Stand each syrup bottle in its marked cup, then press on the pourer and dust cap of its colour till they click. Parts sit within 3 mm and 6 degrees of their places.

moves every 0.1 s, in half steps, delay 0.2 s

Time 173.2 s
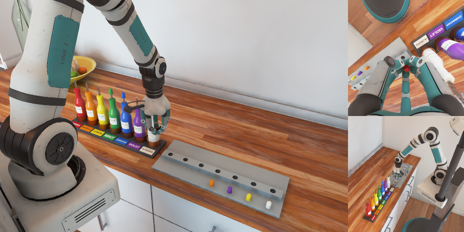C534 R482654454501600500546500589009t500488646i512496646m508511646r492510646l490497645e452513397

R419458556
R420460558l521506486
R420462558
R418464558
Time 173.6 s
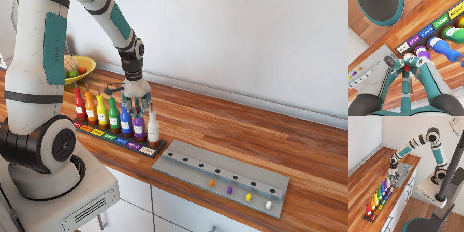C534 R464644467501600500546500589009t500488645i513496646m508511646r492510646l490497645e443511397

R416468559
R416470559
R416472559
R416474561
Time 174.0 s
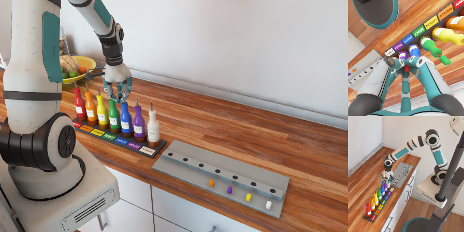C534 R445637481501600500546500589009t500488645i513496646m508511646r492510646l490497646e437512400

R416478561m488479484l520506486
R414480561
R414484559
R414486559
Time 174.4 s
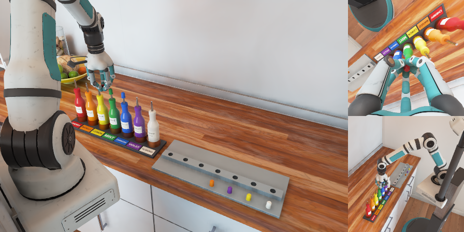C534 R424632497500600500546500589009t500488645i512496646m508511646r493510646l490497646e429517409

R414488561
R414488561
R418494558
R425500553
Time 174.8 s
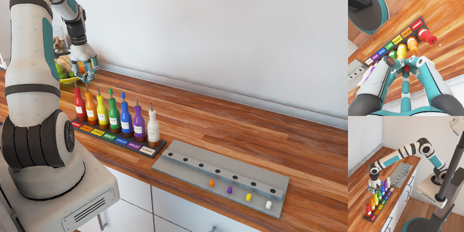C534 R408629510500600500546500589009t500488645i512495646m508511646r493510646l490497646e423523417

R441514541
R459522526
R479516511
hold
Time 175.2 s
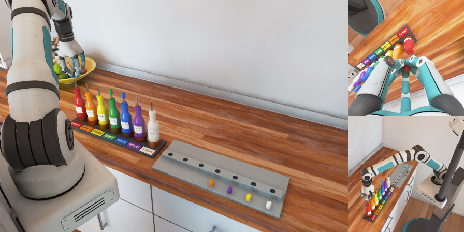C534 R393631521500600499546500589009t500488645i512495646m508511646r493510646l490497646e416534426

hold
Ri477509483r515482484l520505487
hold
hold
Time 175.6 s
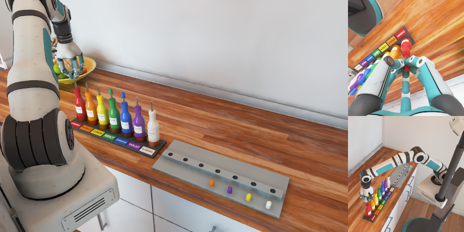C534 R391633522500600500546500589009t500488645i512495646m508511646r493510646l490497646e415537428

R501504496
R503510495
R503518495
R501524496
R499528496
